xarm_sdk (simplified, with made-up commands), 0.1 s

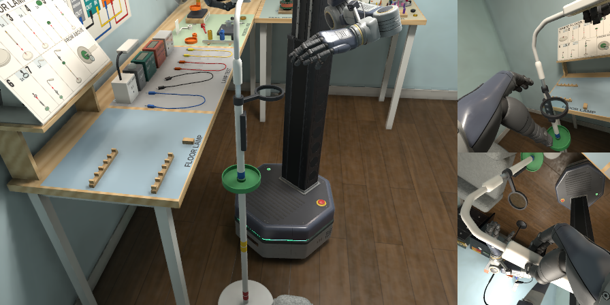R 355 92 1311, -55 84 -2, 1 -2 -100, 16, tips 14 31 124, 23 62 125, 5 62 125, -10 38 58, -22 42 51. L 287 308 1149, 40 -50 -77, -86 9 -50, 96, tips 15 12 123, 21 -106 124, 4 -106 125, -13 -107 122, -28 -104 102. Base. Camera 1109 957 1604, -50 -63 -60, -76 65 -5
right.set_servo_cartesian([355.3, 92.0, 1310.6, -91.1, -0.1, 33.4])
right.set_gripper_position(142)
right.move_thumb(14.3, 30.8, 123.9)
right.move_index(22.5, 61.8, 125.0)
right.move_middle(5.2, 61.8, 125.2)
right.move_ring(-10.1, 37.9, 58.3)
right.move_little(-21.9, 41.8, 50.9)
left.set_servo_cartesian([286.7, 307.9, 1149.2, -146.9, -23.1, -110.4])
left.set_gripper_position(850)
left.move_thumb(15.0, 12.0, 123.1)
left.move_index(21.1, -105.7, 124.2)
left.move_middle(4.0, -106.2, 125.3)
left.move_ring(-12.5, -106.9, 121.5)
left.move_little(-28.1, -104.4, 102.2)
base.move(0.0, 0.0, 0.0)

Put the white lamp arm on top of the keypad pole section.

right.set_servo_cartesian([354.8, 91.7, 1306.0, -91.1, -0.1, 33.4])
right.set_gripper_position(12)
right.move_thumb(17.0, 58.9, 112.9)
right.move_index(20.9, 47.0, 119.2)
right.move_middle(5.1, 45.9, 118.1)
right.move_ring(-10.3, 37.8, 58.4)
right.move_little(-21.5, 41.8, 50.8)
base.move(0.0, 0.2, 0.0)
